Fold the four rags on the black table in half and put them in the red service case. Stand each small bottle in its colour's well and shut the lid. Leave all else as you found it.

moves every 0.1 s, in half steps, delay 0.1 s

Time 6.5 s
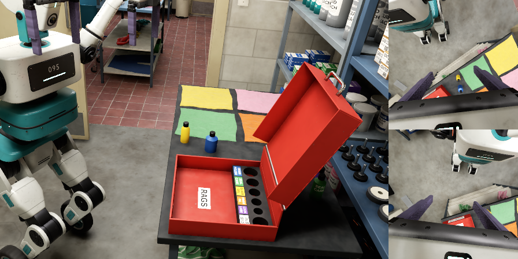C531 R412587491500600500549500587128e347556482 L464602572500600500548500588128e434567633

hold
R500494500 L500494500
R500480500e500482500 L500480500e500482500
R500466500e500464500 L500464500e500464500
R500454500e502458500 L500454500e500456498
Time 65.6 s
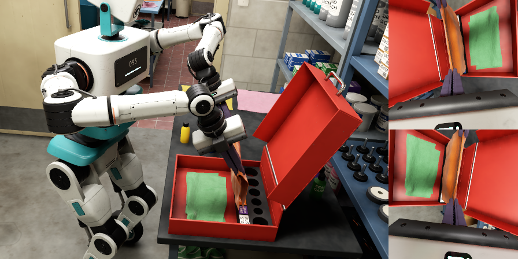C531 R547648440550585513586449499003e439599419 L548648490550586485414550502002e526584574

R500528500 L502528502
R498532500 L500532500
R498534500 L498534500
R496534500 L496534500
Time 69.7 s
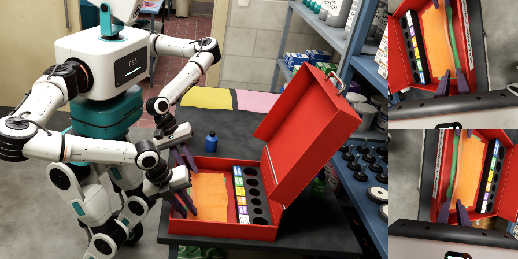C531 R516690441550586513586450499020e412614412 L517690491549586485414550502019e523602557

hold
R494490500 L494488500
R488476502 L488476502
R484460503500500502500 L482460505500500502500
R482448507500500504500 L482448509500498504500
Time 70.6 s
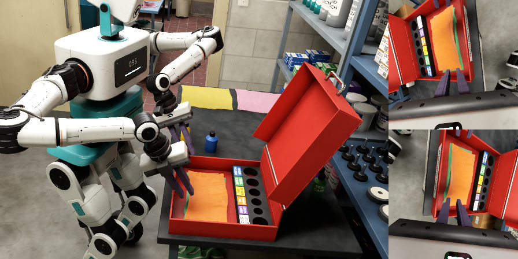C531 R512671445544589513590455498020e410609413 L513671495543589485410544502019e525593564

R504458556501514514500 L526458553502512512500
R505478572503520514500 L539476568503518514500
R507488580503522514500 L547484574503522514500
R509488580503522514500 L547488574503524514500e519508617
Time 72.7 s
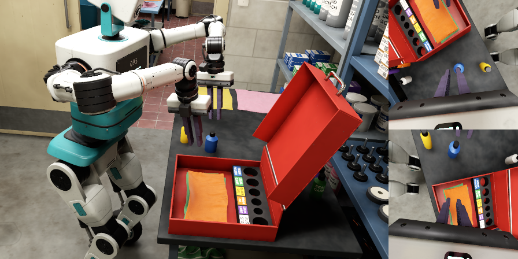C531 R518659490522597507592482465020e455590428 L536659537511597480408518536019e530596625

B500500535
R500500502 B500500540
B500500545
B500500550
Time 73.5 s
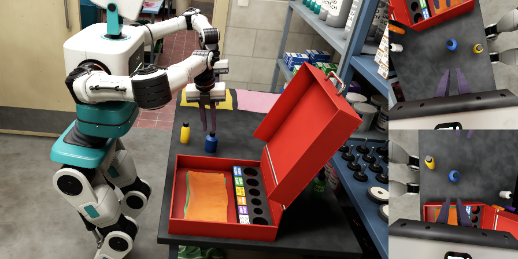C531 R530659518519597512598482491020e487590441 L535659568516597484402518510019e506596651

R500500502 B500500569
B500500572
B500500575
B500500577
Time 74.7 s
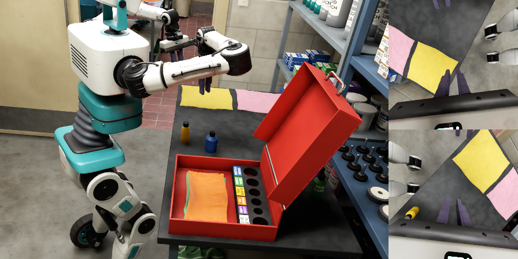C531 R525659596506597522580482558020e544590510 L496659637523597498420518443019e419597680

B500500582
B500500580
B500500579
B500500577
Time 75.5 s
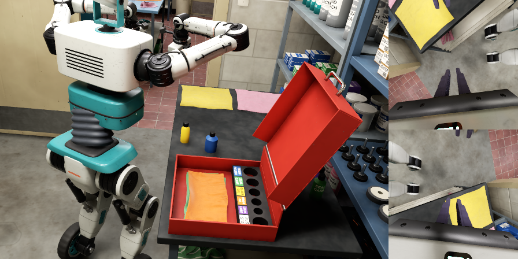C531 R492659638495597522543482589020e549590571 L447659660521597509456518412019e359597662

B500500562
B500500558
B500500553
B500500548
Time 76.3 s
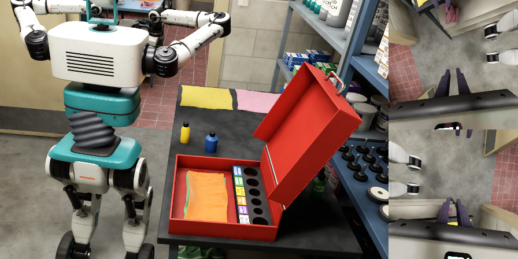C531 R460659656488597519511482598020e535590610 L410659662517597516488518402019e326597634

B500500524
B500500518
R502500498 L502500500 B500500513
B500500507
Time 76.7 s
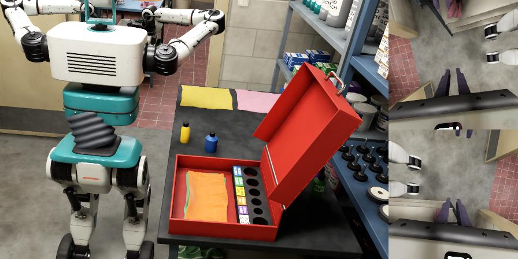C531 R451659658487597519504482598020e530590619 L402659660515597517495518402019e320596626

B502500502
B509500500
B521500500
R500502504498500500500 B534500501
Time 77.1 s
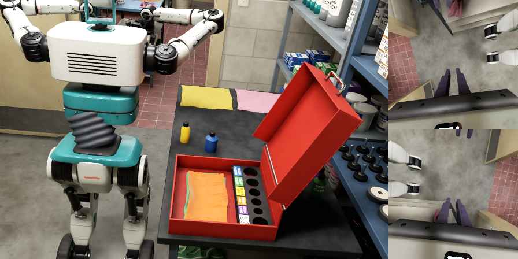C531 R450658659487597519503482598020e530590621 L401659661515597517497518402019e319596627

B544500501
B552500501
B558500502
B562500502
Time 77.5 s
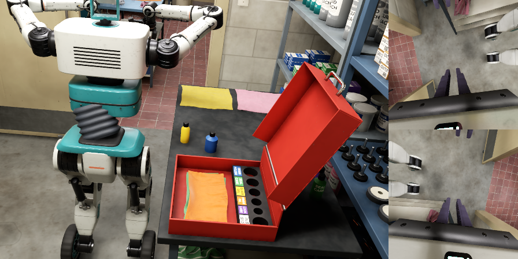C531 R451659678487597518503482598020e530590640 L401659680515597517497518402019e319596645

B563500501
B561500501
B557500501
B551500501
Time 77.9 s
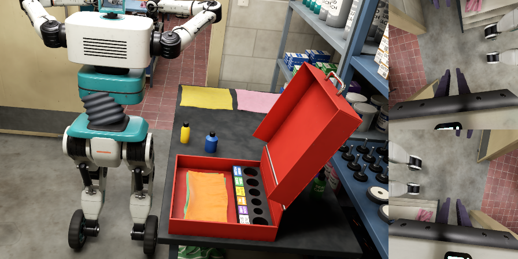C531 R451659706487598518502482598020e531590668 L401659708515597517497518402019e320596672

B542500501
B532500501
B520500501
B508500500
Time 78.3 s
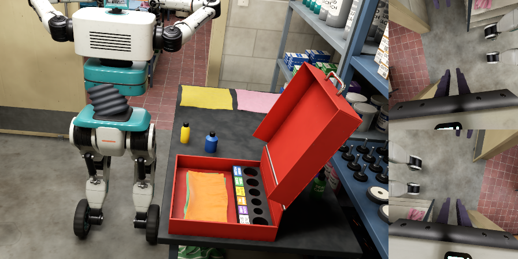C531 R451659726487598517502483598020e531590688 L401659727515597517498517402019e320596691

B501500497
B499500490
B499500483
B500500476
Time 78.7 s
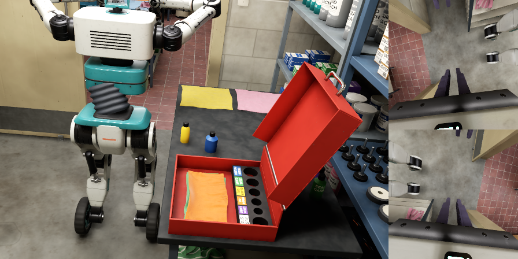C531 R452659727487598518503482598020e532590689 L403659729515597517496518402019e321596695

R502500500 B501500469
B501500461
L502500500 B500500455
B500500449
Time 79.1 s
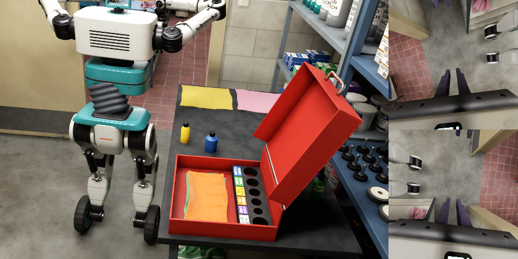C531 R463659725489598519512482598020e538590679 L413659731516597515487518402019e329596704

B500500444
B500500439
B500500434
R502500498 B500500430
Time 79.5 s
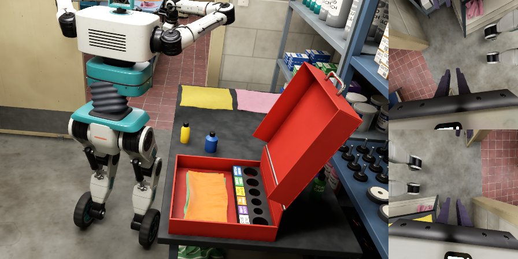C531 R480659717492597521529482594020e546590658 L433659732519597512471517406019e345596720

L502500500 B500500427
B500500424
B500500421
B500500419
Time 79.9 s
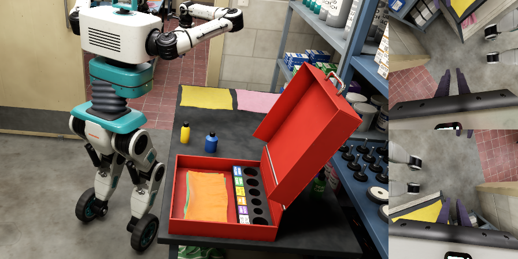C531 R501659702497597522549482585020e552590630 L458659727521597508450517415019e370596736

B500500419
B500500419
B500500419
B500500420
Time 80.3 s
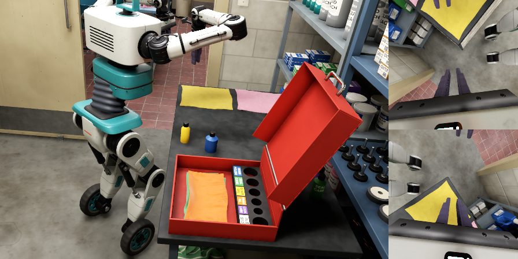C531 R519659681502597522569482570020e551590598 L484659716522597502430517430019e401596746

B500500422
B500500425
B500500428
B500500431
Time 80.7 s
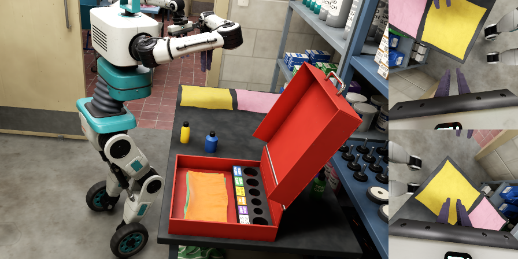C531 R531659656508597521584482551020e542590569 L505659699522597497416517449019e432596749

B500500435
B500500440
B500500445
R500500502 B500500451
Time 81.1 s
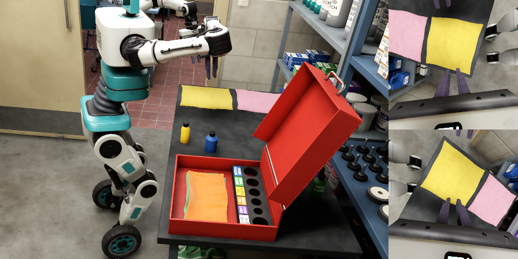C531 R536659634512597519593482533020e529590546 L520659681521597492407517467019e458596745

B500500457
L498500502 B500500464
B500500471
B500500478
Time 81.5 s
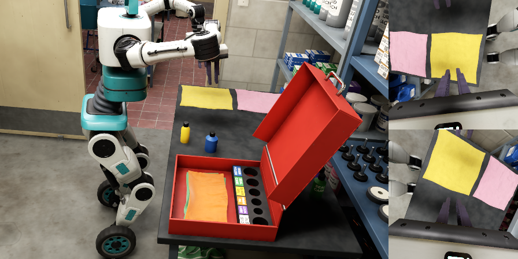C531 R537659619514597517596482520020e518590533 L527659668520597490403517481019e475596739

B500500485
R500500502 L500500502 B500500492
hold
hold
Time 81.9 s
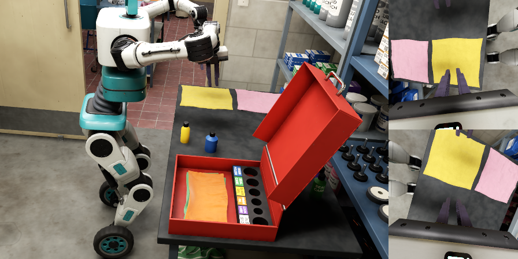C531 R537659614515597516597482515020e514590529 L530659663519597489403518485019e481596737

hold
hold
R498512512500502504523 L503510512500502504523
R495524526500506506500 L505524528500506506500
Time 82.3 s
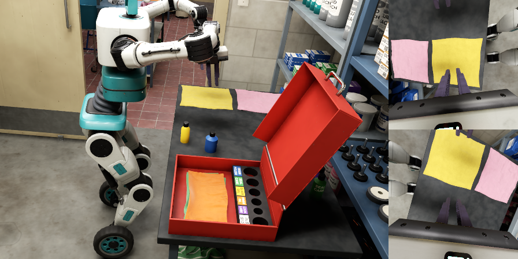C531 R537659614515598516597483515020e514590529 L530659663519597488403517486019e481596737

R492538542500510510500 L508538544500510510500
R492546552499512514500 L512546555499512514500
R492550556499512514500 L514550557499512514500
R492552556499512514500 L514552557499512514500
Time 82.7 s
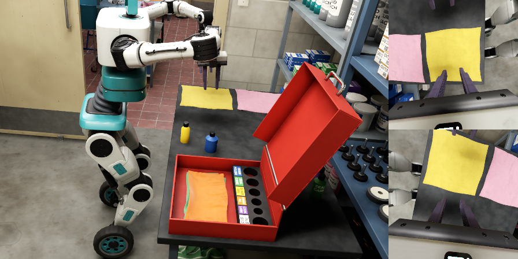C531 R535668624507599515599492508043e519593538 L532668674509599487401508493042e478602740

R492554548500510512500 L510554550500510512500
R492558540500508508500 L506560540500506508500
R497566528 L505566526500504504500
R499570516 L501568516
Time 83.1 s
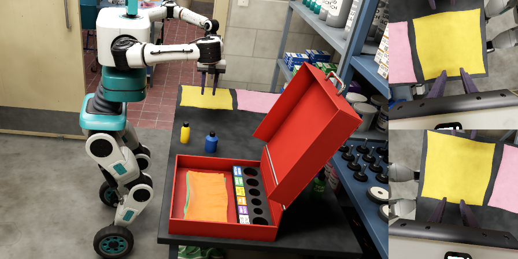C531 R534681634500599514600500501043e523599551 L534681684500599486400500500042e477608743

R500558510e505524514 L502558510e498518502
R500542506e503516512 L502542506e498510502
R502524502e502510506 L500526502
R500514500 L500514500
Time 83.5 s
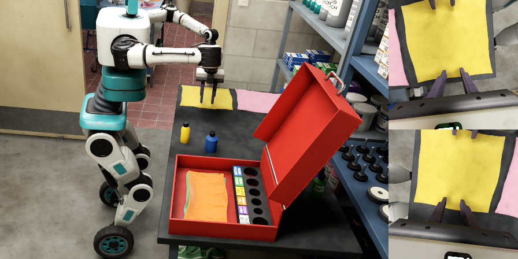C531 R534692636500599514600499500043e525605555 L534693686500599486400500500042e477613743

R500512500 L500512500
R498514500 L500514500
R500514500 L500514500
R500510500 L500510500
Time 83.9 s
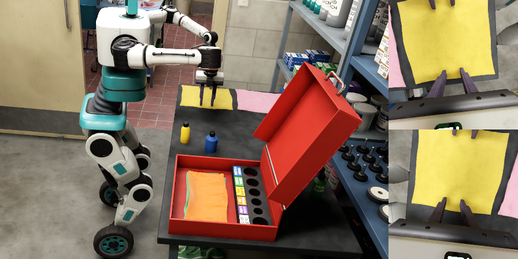C531 R534695636501599514600499501043e525607555 L534695686500599486400500500042e477615743

hold
L500506500
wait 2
R500506500500500502491 L500506500500500500491
hold
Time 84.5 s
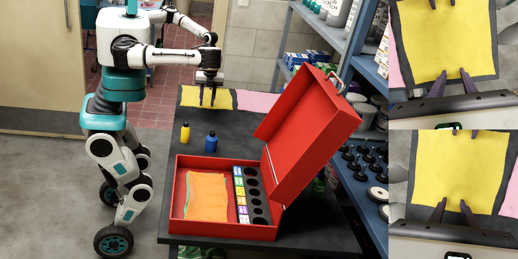C531 R534696636500599514600499501043e525607555 L534696686500599486400500500042e477615743

hold
hold
R500506498500500500493
L498506500500500500493
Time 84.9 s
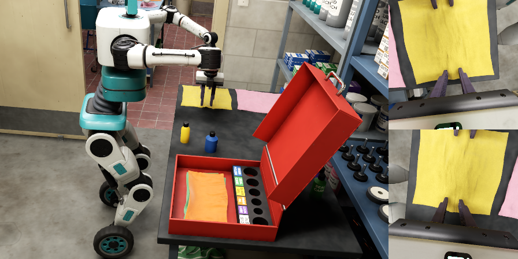C531 R534696636500599514600500501027e525608555 L534696686500599486400500500033e477615743

hold
hold
hold
hold
R502506498498500500491 L500506500500500500491
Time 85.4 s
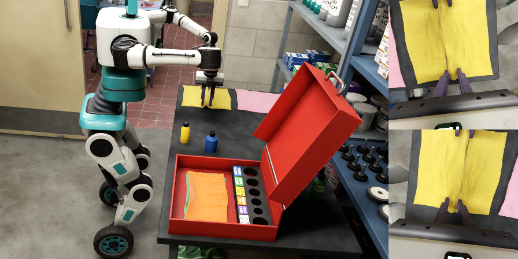C531 R534696636500599514600500501027e525608555 L534696686501599486400501500027e477615743

hold
L498506500498500502495
hold
R500506498500500500495 L500506500500500500500
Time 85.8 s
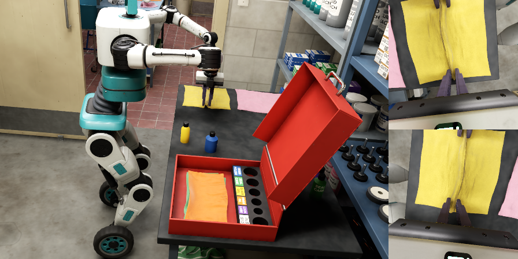C531 R534696636500599514600500501018e525608555 L534696686500599485400500500013e477615743

hold
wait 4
R500506498500500500494 L498506500500500500494
hold
hold
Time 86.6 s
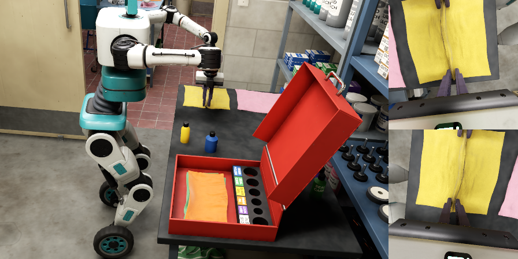C531 R534696636501599514600499501013e525608555 L534696686501599486400501500013e477615743

L500506502500500502497
R500506498500500502497
hold
hold
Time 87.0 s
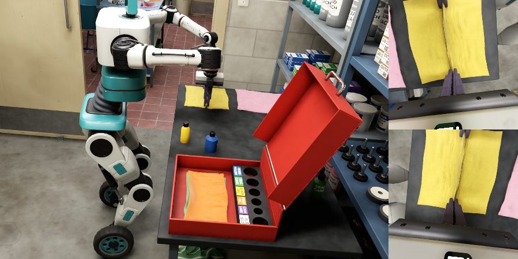C531 R534696636500599514600500501003e525608555 L534696686500599486400500500002e477615743

L498506502500500500497
R500506500498500500497
hold
hold
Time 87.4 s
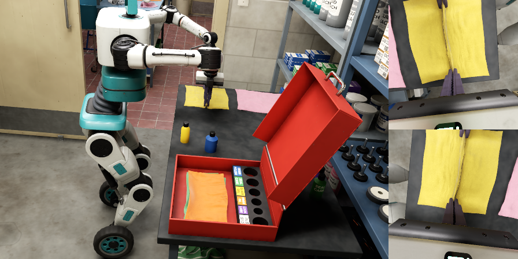C531 R534696636500599514600500501003e525608555 L534696686501599486400501500002e477615743

R500496498 L500498502
R500486498 L498486502
R500470500 L498468500
R498456500 L498456500
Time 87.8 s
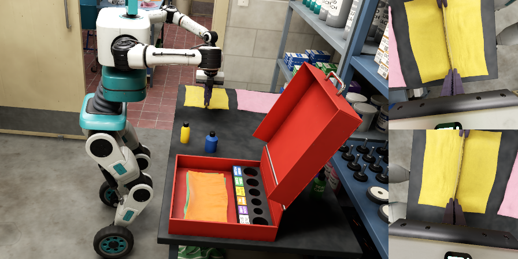C531 R534694636500599514600500501003e525607555 L534694686500599486400500500002e477615743

R498446500 L500448500
R500442500 L500442500
R500438500 L498438500
R498438500 L498438500
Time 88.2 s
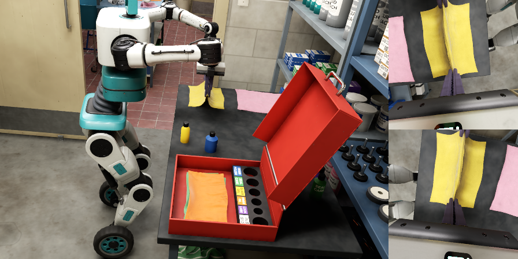C531 R533681636500599514600500501003e524601553 L533681686500599486400500500002e476610744

R498440498 L498440500e498470498
R498442498 L498440498
R498442494500500498500 L496442494500498498500
R498442488e489464488 L494442490
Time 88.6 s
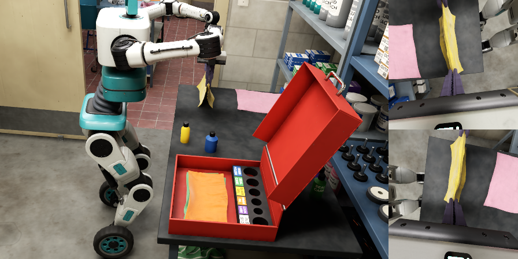C531 R533668636500599514600499501003e523595552 L533668685501599486400501500002e475604743

R497444482500498496500 L493444482500498496500
R497446476500496494500 L493446476500498494500
R497448472500496492500 L491448472500498492500
R495448470498496492500 L491448470500496492500
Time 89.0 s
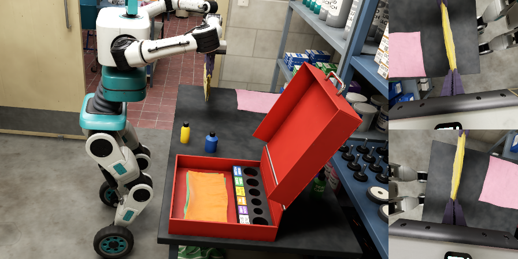C531 R533655631504599515600495503003e520588548 L531655681505599486400505498002e475599743

R495448470498498492500 L491448470500496492500
R497450470500498492500 L491448470500498492500
R497454474500496494500 L491454474500498494500
R497460476498496494500 L493460478500496494500
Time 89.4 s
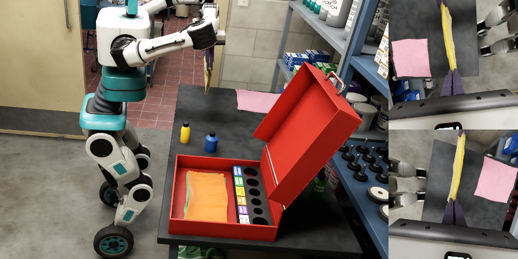C531 R532644625510598515599489505003e516583541 L529644674512598486401511496002e475594741

R499470484 L495472484e498480494
R498480488500500498500 L495480488500500496500e496484496
R500490494500500498500 L498490494
hold
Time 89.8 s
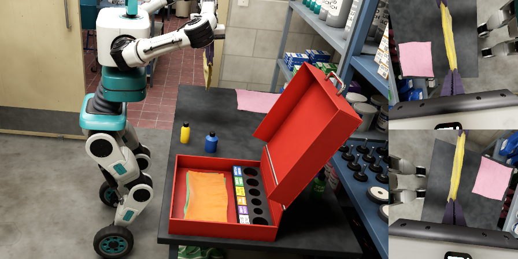C531 R531638621513598515599486506003e513580537 L528638671515598487401514495002e475590739

hold
R500500500
hold
hold
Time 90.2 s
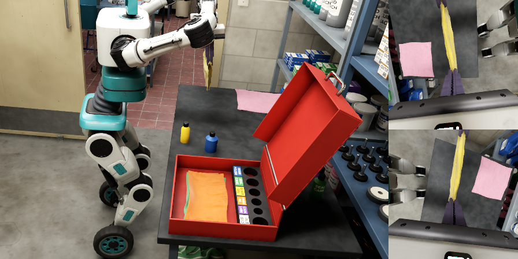C531 R531637621513598515599486506003e513580537 L528638671515598487401514495002e475589739

hold
B500500497
B500500491
B500500484
